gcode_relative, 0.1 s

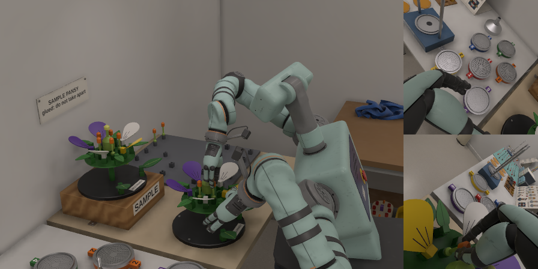R 411 60 930, 1 -7 -100, 21 98 -6, 4, tips 13 26 105, 14 49 106, 6 37 57. L 330 353 1038, 36 -80 -48, -52 -60 62, 81, tips 13 10 103, 18 -89 104, 3 -89 105. Base. Camera 119 1372 1680, 22 -89 -41, -97 -23 -3

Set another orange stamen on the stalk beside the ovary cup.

T1 G91 G1 X0.0 Y0.0 Z0.0 A0.0 B0.0 C0.0 S0.0
